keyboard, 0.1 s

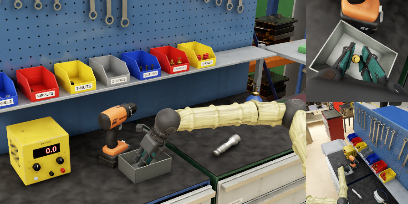R -21 833 1415, -37 86 34, 68 0 74, 21. Camera 877, 1 39 92, 100 -2 0

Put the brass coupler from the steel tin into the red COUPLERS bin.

> r10 x9
